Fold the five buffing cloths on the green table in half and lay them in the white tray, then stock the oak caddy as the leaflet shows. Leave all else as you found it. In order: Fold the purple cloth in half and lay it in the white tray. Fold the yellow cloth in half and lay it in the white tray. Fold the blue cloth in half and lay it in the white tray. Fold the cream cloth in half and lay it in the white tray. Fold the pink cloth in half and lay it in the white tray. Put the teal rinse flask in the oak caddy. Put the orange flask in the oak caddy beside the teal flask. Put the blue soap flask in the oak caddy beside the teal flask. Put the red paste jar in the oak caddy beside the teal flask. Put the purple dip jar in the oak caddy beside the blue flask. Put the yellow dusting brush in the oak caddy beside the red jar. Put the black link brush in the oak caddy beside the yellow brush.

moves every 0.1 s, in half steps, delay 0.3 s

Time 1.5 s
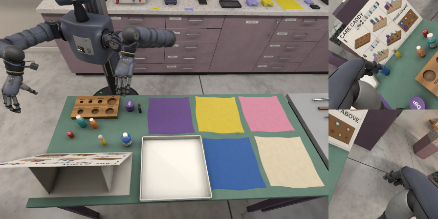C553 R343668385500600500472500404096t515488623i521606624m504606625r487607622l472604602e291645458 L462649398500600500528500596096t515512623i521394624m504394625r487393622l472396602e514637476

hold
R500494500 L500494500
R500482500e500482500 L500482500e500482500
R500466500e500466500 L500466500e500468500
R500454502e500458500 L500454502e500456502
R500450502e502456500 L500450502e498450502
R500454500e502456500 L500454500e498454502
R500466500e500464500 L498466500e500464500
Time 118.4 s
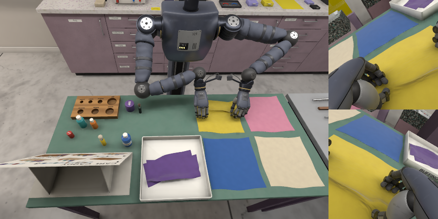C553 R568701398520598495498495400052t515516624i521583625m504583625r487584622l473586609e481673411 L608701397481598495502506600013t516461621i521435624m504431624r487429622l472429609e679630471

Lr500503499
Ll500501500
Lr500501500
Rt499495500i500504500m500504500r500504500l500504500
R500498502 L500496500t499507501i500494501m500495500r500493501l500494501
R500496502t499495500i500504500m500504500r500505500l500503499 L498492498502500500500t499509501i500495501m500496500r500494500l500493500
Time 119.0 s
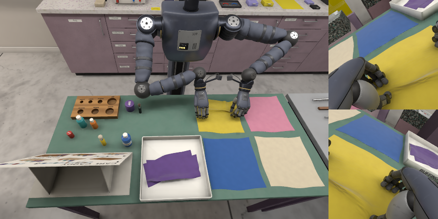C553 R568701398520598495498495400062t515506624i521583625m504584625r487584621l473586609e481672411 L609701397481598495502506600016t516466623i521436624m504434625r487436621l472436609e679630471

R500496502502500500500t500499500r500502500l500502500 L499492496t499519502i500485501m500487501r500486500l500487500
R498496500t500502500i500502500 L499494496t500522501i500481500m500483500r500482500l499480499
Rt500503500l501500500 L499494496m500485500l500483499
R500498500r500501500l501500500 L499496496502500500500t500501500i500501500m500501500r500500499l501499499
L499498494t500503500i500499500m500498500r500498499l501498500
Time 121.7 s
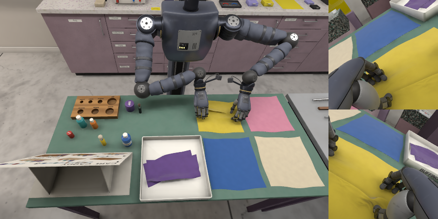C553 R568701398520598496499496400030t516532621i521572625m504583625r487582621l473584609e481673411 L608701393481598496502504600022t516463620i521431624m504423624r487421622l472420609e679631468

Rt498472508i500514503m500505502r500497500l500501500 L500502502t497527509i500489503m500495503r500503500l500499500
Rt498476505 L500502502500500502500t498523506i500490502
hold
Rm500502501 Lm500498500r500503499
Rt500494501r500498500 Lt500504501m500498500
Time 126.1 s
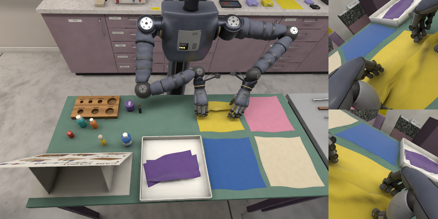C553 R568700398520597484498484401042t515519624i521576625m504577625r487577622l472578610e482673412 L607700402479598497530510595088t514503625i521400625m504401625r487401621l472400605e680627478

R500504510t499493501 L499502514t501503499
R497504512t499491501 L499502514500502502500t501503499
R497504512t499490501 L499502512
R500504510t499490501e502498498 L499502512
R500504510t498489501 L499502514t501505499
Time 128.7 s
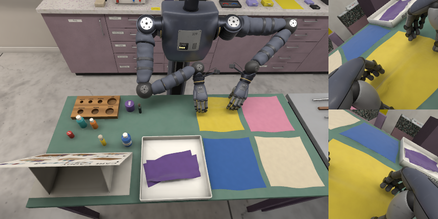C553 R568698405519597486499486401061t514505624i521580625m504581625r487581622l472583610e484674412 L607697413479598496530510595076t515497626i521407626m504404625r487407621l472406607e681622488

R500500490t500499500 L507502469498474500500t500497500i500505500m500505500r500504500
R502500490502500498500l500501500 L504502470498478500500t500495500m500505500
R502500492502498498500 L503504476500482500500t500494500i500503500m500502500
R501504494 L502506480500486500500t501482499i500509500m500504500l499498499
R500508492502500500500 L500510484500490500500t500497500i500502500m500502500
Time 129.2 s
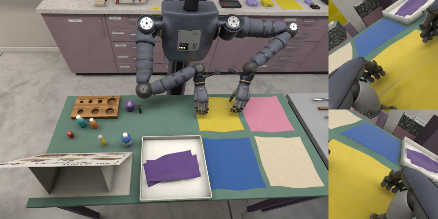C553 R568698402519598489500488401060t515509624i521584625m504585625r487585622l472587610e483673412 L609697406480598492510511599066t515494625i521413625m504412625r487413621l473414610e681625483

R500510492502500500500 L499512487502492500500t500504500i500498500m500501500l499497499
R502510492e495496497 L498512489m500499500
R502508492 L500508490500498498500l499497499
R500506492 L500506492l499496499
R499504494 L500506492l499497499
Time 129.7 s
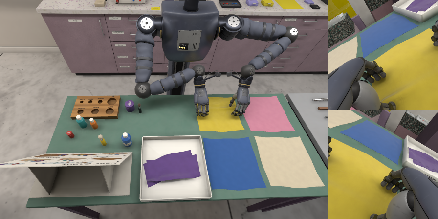C553 R569700400519598491501490400061t515509624i521585625m504585625r487585622l472588610e482673412 L609700402480598491499509600057t515488625i521416626m504416625r487414621l473416611e680628477

R499504494 Ll499496499
L501504496t500499500l500498499
Ll500497499
Lt500498500l500498499
Rt500503500
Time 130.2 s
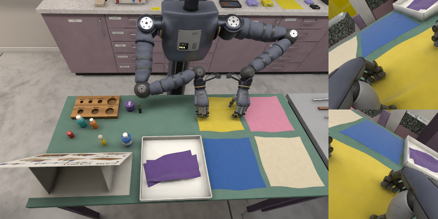C553 R569701398519598491501490400063t515507624i521585625m504585625r487585622l472588610e481672411 L609701400481598491499509600063t515493624i521415626m504415625r487414621l473414610e680630474

Lt500497500
R501504496500500500500t500505500i500499500m500499500r500494500l500494500 L501504496500500500500t500496500i500501500m500501500r500506500l499503499
R501504496502500500500t500512500i500495500m500497500 L499504494502500500500t500486500i500506500m500504500l499503499
R499504496502500500500t501523498i500489499m500494499 L500504492502500500500t501476498i500512499m500506499
Rt502535493i500483497m500490498r500497500l500498499 L500504490t502462493i500518498m500510498r500503500l500501499
Rt501525495i500486498m500491499r500495500l500495500 L502504490t502472494i500514498m500510499r500506500l500505500
R500500498t499487502i500506501m500501501r500501500l500501500 L501500494t499514502i500494501m500499501r500501500l500500499
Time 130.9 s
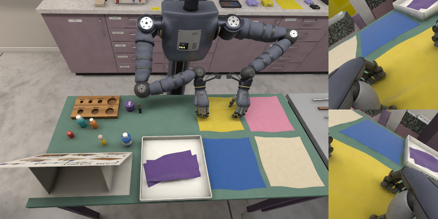C553 R569701398519598491501491400062t515507624i521584625m504584625r487582622l472584610e481672411 L609701400481598492499508600063t515493624i521415626m504415625r487417621l473417610e680630474

R500500500498500500500t498479505i500509502m500502501r501500500l501500500 L501498496498500500500t498523505i500491502m500498502r500501500l500501500
Rr500501500l500501500 L499500496i500492501m500497501l500499500
R500500500498500500500t499494501i500499500m500498500r500497500l500497500 L499502496498500500500t499508501i500501500m500502500r500502500l500502500
Rt499495500 L499502496l500502500
Rt499500500i500499500m500501500r500495500l500495500 L501504496498500502500t500499500i500501500m500501500r500506500l500506500
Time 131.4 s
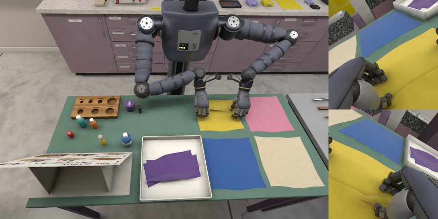C553 R569701397519598492501491400037t516524624i521576625m504577625r487578622l472580609e481672411 L609701397481598492499508600037t516475624i521425625m504423625r487422621l473420609e680630472

R500502500498500502500t500507499i500498500m500499500r500496500l500496500 L501504496t501491499i500504500m500502500
Rt501517497i500493499m500497499 L501504496498500500500t501480496i500508499m500504499l500504500
R501502496496500499500t502528491i500486497m500493498 L499504494496500499500t503468491i500515497m500508498r500502500l500502500
R501502494t502525491i500486497m500492498r500498500l500498500 L499502494t502473490i499515496m500509497r500503500l500504500
R499500496498500500500t502521492i500487497m500491499r500496500l500496500 L499500496498500500500t499513504i500497501m500501501r500502500l500502500
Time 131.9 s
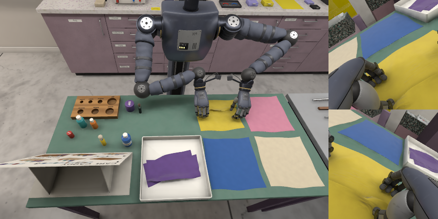C553 R569701397519598490501490401039t515522624i521575625m504577625r488573622l472575609e481672411 L609701396481598490499510600040t515480624i521426625m504425625r487428621l472426609e680630472

Rt498481507i500507503m500502502r500497500 L498498498498500500500m500499502r500501500
Rt498484507i500504502m500503502r500495500l500494500 Ll500499500
Rt499489505i500501501m500502501r500494500l500495500
Rt500488502i500503500m500499500r500502500l501502500 Lt499507501
Rr500504500 Lt499507501
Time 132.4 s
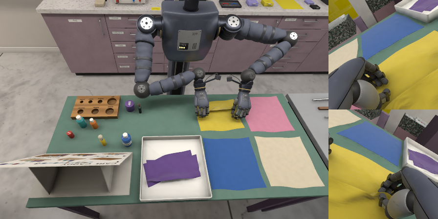C553 R569701396519597488501488401002t517548618i521562624m504567624r488569622l472571609e481672411 L609701395481598488499512599020t516467623i521433625m504431625r487431621l472429609e679631471

Lt499508501
Rt499494501 Lt499508501
Rt499495501
Rt499494501 L500502500t499515500i500494500m500494500r500494500l500494500
L501498496t499516500e501492494
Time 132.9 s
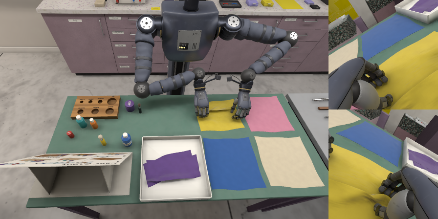C553 R569701396520597488501488401026t516528624i521569625m504569625r488569622l473571609e481672411 L609701394481597488499512599027t515472624i521431625m504431625r487431621l472428609e679631471

Rt499494501 L500492490t500516500r500494500
L499484485502500500500t500513500i500496500m500496500r500496500l500496500
Rt499494501 L498480483504502501500t500503500i500495500m500495500r500495500l500495500
Rt499494501 L497480485502504500500t500497500
Rt499494501 L498482489502504500500t500498500i500494500m500494500r500494500l501496500
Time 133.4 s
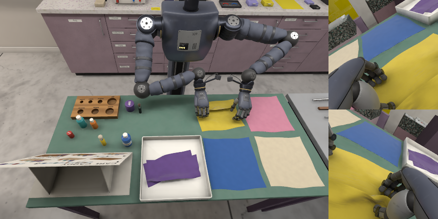C553 R569701396519597488501488401028t515526624i521569625m504569625r488570622l473572609e481672411 L609700393481598488499512599049t515489624i521425625m504425625r487424621l472423609e679630470

Rt499493501 L500486492502504500500i500496500l500496500
L499488494502504500500t500504500i500494500m500494500r500494500l501496500
L499490496502504500500l501498501
L498494500500506500500t500505500i500495500m500495500r500495500l500495499
L499498504500508500500t500506500i500494500m500494500r500494500l499494498
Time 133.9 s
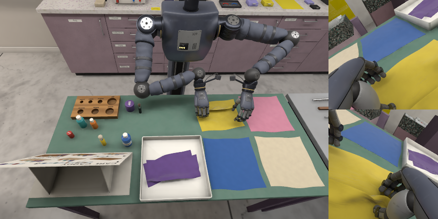C553 R569701396520597488501488401029t515525624i521569625m504569625r488570622l473572609e481672411 L609695390480598491502509600057t515489624i521417625m504417626r487417621l472415609e679629468

L500500510500510500500
L498498518498512500500t500509500i500491500m500491500r500491500l499490496
L496500526500514500500t500505500i500495500m500495500r500495500l500493498
L496502528500516500500t500511500i500492501m500489500r500491500l500492497
Rt499494501 L498502528500514500500t500505500m500495500r500495500l499494497
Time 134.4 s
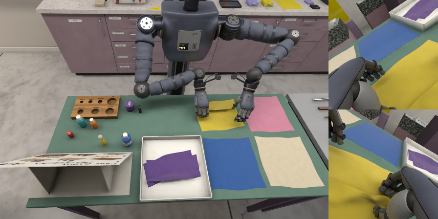C553 R569701396520597488501488401029t515525624i521569625m504569625r488570622l473572609e481672411 L609694391480598493509509599073t515497624i521409625m504409626r487409622l473411609e679628470

L496500526500512500500t501509499i500491499m500491500r500490500l499491495
L498502520500510500500
L499504514502508500500t500504499l500496498
L498506510l501500500
L501510506500502500500l500500501
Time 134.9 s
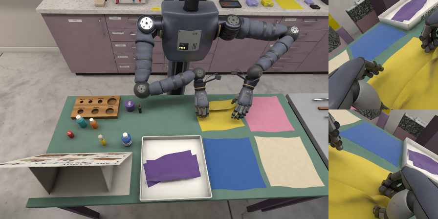C553 R569701396520597488501488401030t515524624i521569625m504569625r488570622l473572609e481672411 L608694398479598495522509597096t515510624i521396625m504396626r487396622l472398603e680627476

L501512506500504500500
L501514506
L499514504500502500500
L500514502
L500512502l500498499
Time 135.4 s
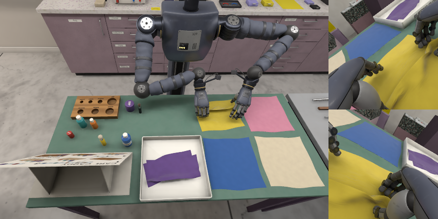C553 R569701396520597488501488401030t515524625i521569625m504569625r488570622l473572609e481672411 L608697400479598497526509596096t515512623i521396625m504394626r487393622l472397603e680626477

L500512502
L500510500
L500506500
L498504500
hold
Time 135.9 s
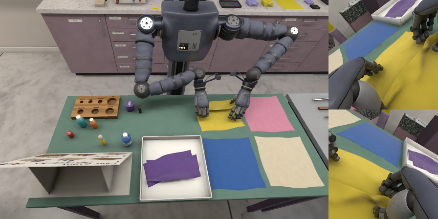C553 R569701396520597488501488401030t515524625i521569625m504569625r488570622l473572609e481672411 L608700401479598497527509596096t515512623i521396625m504394626r487393622l472396602e680627477

Rt499495500
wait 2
L502502502t501499500
Rt499496501 L501502506
L498502510
L497502512500500500500
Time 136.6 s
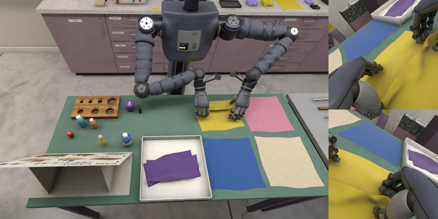C553 R569701396520597488501488401030t515524624i521569625m504569625r488570622l473572609e481672411 L607701401479598498527508596096t514513623i521396625m504394626r487393622l472396602e680627476

L499502512t502502500
L499502512t503502500
L499502514t502503499
L499502514t502502499
Rt499496501 L497502512
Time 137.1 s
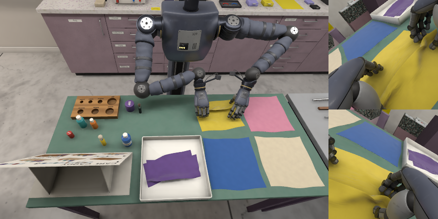C553 R569701396520597488501488401030t515524624i521569625m504569625r488570622l473572609e481672411 L607701403479598498527508596096t514510623i521396625m504394626r487393622l472396602e680627478

L497502512t501503499
L499502512
Rt499496500 L499502512
L500502510t500502499
L500502508
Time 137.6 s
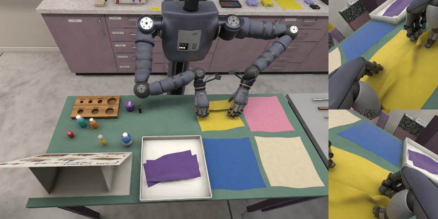C553 R569701396520597488501488401030t515524625i521569625m504569625r488570622l473572609e481672411 L607701406479598498527508596096t516511623i521396625m504394626r487393622l472396602e681626480

L499502506t500501499
Rt499497501 Lt500500499
Lt501498500
Lt503497501
Lt502498501
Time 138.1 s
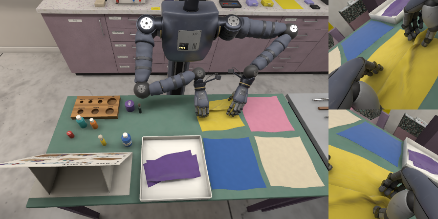C553 R569701396520597488501488401030t515524624i521569625m504569625r488570622l473572609e481672411 L607701408479598498527508596096t516511622i521396625m504394626r487393622l472396602e681626481

hold
hold
Lt501498500
Rt499496500
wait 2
R500504500
hold
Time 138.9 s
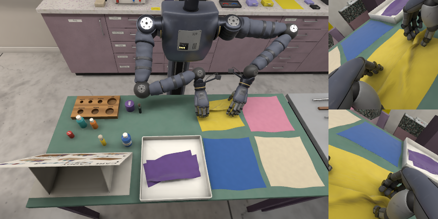C553 R569701396520597488501488401030t515524624i521569625m504569625r488570622l473572609e481672411 L607701409479598498527508596096t515510622i521396625m504394626r487393622l472396602e681626481

Rt499497500
hold
hold
hold
Rt500497501
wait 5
Rt500497500
hold
hold
Rt500498501
hold
hold
hold
L503496495502500498500
L504490493504500499500
L505490489504500499500t499502501
L505496487504500499500t499503501
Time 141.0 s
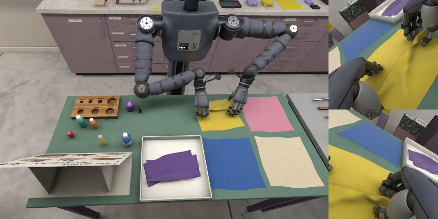C553 R569701396520597488501488401029t515525625i521569625m504569625r488570622l473572609e481672411 L607701409480598498527507596096t516509622i521396625m504394626r487393622l472396602e681626481

L505498485506500499500t499503500
L505498485507500497500
L503500488
Rt500498500 L501504494
L500508498
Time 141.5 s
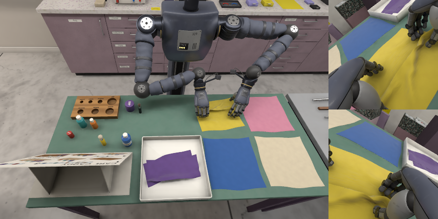C553 R569701396520597488501488401030t515524625i521569625m504569625r488570622l473572609e481672411 L608699405481598503527502596096t515511623i521396625m504394626r487393622l472396602e681626479

L500512500
hold
L500504500502500500500
hold
hold
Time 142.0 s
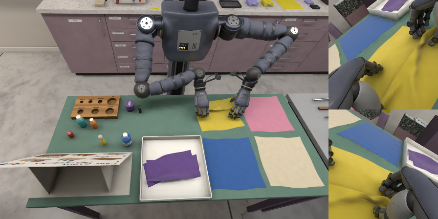C553 R569701396520597488501488401030t515524624i521569625m504569625r488570622l473572609e481672411 L608701404481598504527501596096t515512623i521396625m504394626r487393622l472396602e680627477

hold
L499504504
L501504506m500499499
L500504508
L500502510m501501500
L498502510
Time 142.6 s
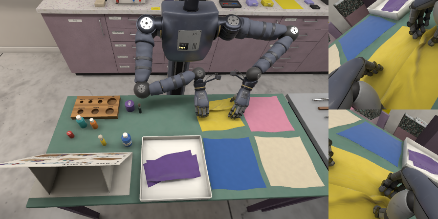C553 R569701396520597488501488401030t515524624i521569625m504569625r488570622l473572609e481672411 L608701404481598504527501596096t515512623i521396625m503393625r487393622l472396602e680627477

L498502510500502500500m501503501
L497502512
L500500510m500505501
L500500510502502500500
L500502510m500505501
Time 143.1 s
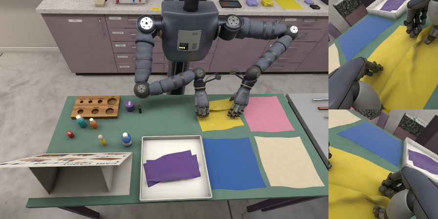C553 R569701396520597488501488401030t515524624i521569625m504569625r488570622l473572609e481672411 L608701407481598504528501596096t515512623i521396625m504391624r487393622l472396602e681627479

L498502510
L498502510
L500502510502502498500m500504501
L499502512
L499502512500502500500
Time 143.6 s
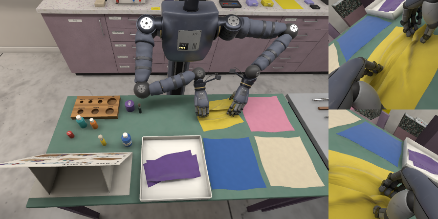C553 R569701396520597488501488401030t515524624i521569625m504569625r488570622l473572609e481672411 L608701410481598505529501596096t515512623i521395625m504393625r487393622l472396602e681626481

L500504510
L498502508
L499502506m499504501
Rt501498500
hold
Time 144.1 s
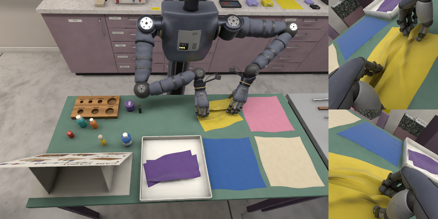C553 R569701396520597488501488401030t515524624i521569625m504569625r488570622l473572609e481672411 L608701412482598504530501595096t515512623i521396625m504393625r487393622l472396602e681625483

hold
hold
Rt500499501
Lm500504501
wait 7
Rt500498500 Lm500505501
hold
hold
hold
hold
Lm501505501
hold
hold
Lm500505501
hold
hold
hold
hold
Rt500499500
hold
hold
L500502498
L499502494
L500502490502498500500
L501504486502496500500
L501504484502496498500m499501500
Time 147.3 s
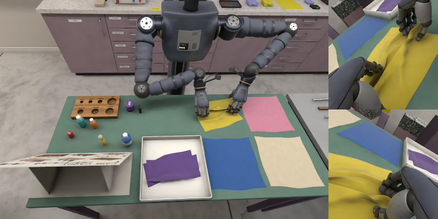C553 R569701396520597488501488401030t515524624i521569625m504569625r488570622l473572609e481672411 L608701413481598504530501595096t515512623i521396625m504394625r487393622l472396602e681625483

L502504482502496498500m498498500
L502504480m497495500
L502504480502496500500m497493499
L500504482502494500500m498492499
L500504482m498491499
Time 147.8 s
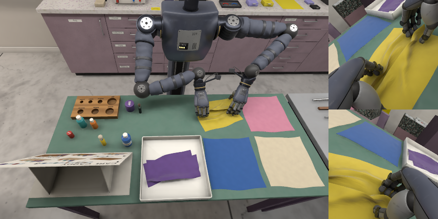C553 R569701396520597488501488401029t515525624i521569625m504569625r488570622l473572609e481672411 L608701410481598504528501596096t515512623i521396625m505401626r487393622l472396602e681626481

Rt499498501 L500504482502496498500m499493500
L500504482500496498500m499493500
L498504481500496500500
L498504481502496500500m499495499
Rt500497500 L498504481502496500500
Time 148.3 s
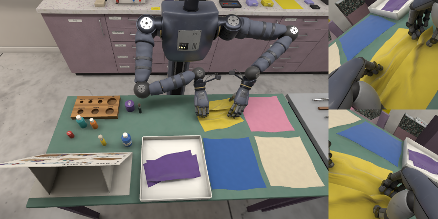C553 R569701396519597488501488401029t515525624i521569625m504569625r488570622l473572609e481672411 L607701405481598504525501597096t515512623i521396625m504396625r487393622l472396602e680627477

L498504481502494500500
L498502481
L498502483502496498500m500497500
L498502483500496498500
L498502481500496500500
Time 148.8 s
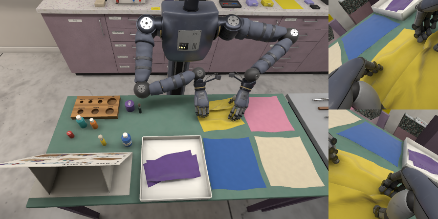C553 R569701396520597488501488401029t515525624i521569625m504569625r488570622l473572609e481672411 L607701401481598503521501598096t515512623i521396625m503392625r487393622l472396602e680629473

L496502481502494500500m500499500e497498477
L496502483502494500500
L498504483
L497504485502496500500m500499500
Rt499497501 L497504487
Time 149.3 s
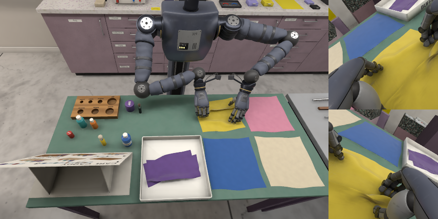C553 R569701396519597488501488401029t515525624i521569625m504569625r488570622l473572609e481672411 L606701397481598502517501599096t515512623i521396625m504393625r487393622l472396602e679630469

L497504487
L498504491502498500500m499495500
Lm499494500
hold
hold
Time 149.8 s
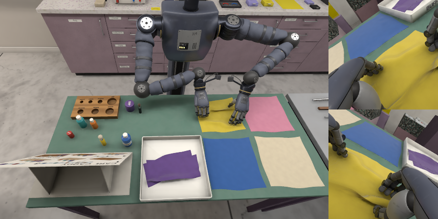C553 R569701396520597488501488401029t515525624i521569625m504569625r488570622l473572609e481672411 L605701394481598502514501599096t515512623i521396625m504396625r487393622l472396602e678630466

Lm499494499
hold
Lm499493499
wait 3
Lm500497499
Rt500496500 Lm500497500
Lm500498500
hold
hold
Lm500499500
hold
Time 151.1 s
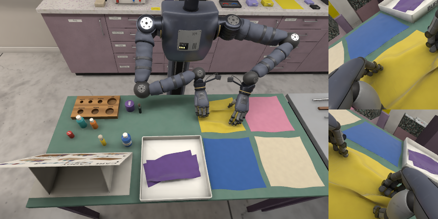C553 R569701396520597488501488401030t515524624i521569625m504569625r488570622l473572609e481672411 L605701393481598502513501599096t515512623i521396625m504392625r487393622l472396602e678630465

hold
Lm500499500
Lm499500500
hold
Rt500497501
Lm500501500
hold
hold
Lm500501501
Lm500502501
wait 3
R500500498t499490500i500507501m500507501r500507500l500507500 L502500500498498500500
R501494494t499491500i500505501m500505501r500504500l500505500 L503496503m499502501
R500492492t499484499i500509500m500510500r500509500l500509500 L503492503496496501500m499502501
R500490492t500496500i500502500m500502500r500502500l500502500 L503492503496496501500m499500500
R499492494t501495500i500508500m500507500r500508500l500507500 L503494505496498499500m500499499
R499496494t501500500i500505500m500504500r500505500 L501496504498498500500
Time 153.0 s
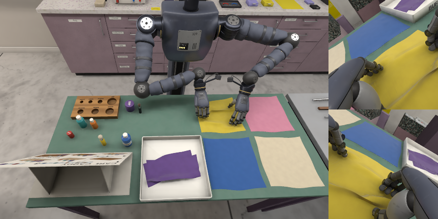C553 R569700396519597488501488401041t514518625i521574626m504574626r487574622l473576610e481672411 L606701394481598500512502599096t515512623i521396625m504394626r487393622l472396602e679630466

R499498494t501495500i500508500m500508500r500508500l500506500 L501498504498498502500
R499498494t500499500i500503500m500503500r500503500 L503500505498498502500
R499500496t500493500i500507500m500508500r500508500l500504499 L503500505498496500500
R499500496502500500500t500497500i500503500m500504500r500504500l500504499 L501498506
R499500496t500491500i500509500m500509500r500509500l500507498 L501498506498498500500
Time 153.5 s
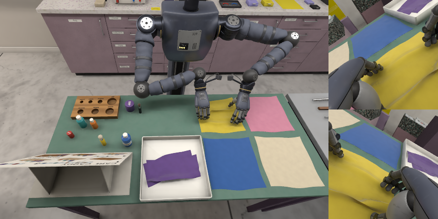C553 R569699394519597488501488401057t515511624i521583626m504582625r487583622l473585610e481671410 L606700394480598497510505599096t515512623i521396625m503394625r487393622l472396602e679630468

R499500494t500496500i500504500m500504500r500503500l500503499 L503500505
R501500496502500500500t500490500i500509500m500509500r500509499l500508497 L503500507500498500500
R501500496t500495500i500504500m500504500r500504499l500505498 L503500507500498500500
R501500496t500491500i500506500m500509500r500509500l500508496 L503500505498498500500
R499500496t500495500i500505500m500505500r500505500l500504498 L501500506
